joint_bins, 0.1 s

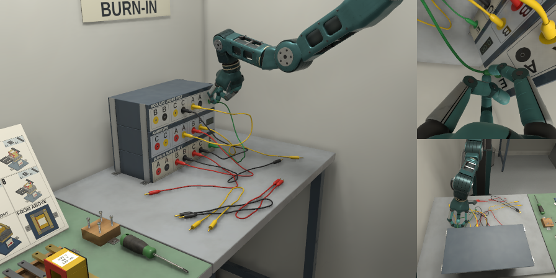R joints 9 47 55 -16 -105 -12, 682 -145 1062, 56 -22 -80, 83 14 54, 19, tips 0 30 106, 11 6 150, -10 6 149. Torso joints 836. Base. Camera -145 1079 1441, 55 -77 -34, -82 -58 -1

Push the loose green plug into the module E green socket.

128 127 129 128 127 128 62 128 128 128 128 128 128 128 128 128 128 128 128 128
